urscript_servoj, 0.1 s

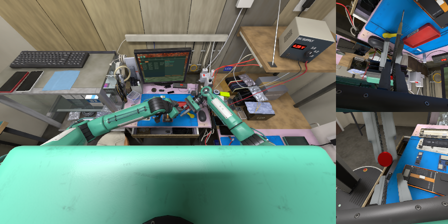R joints 25 26 -36 83 -86 90 90, 486 -87 110, -42 76 -50, 88 48 0, 20. L joints 37 25 -69 114 32 -58 16, 481 -75 169, 35 -61 -71, 87 49 0, 6. Torso joints 742. Base. Head 0 60. Camera 121 -1 766, 50 0 -87, 0 -100 0
servoj([0.4350, 0.4464, -0.6309, 1.4549, -1.4957, 1.5783, 1.5778]) # right
rq_move(209) # right
servoj([0.6408, 0.4357, -1.2092, 1.9874, 0.5548, -1.0134, 0.2835]) # left
rq_move(241) # left
set_torso([0.742])
set_base([0.000, 0.000, 0.0000])
set_head([-0.0011, 1.0491])

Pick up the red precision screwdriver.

servoj([0.4241, 0.4313, -0.6221, 1.4740, -1.5151, 1.5802, 1.5979]) # right
servoj([0.6401, 0.4344, -1.2095, 1.9859, 0.5543, -1.0135, 0.2844]) # left
rq_move(255) # left
set_base([0.000, 0.000, -0.0003])
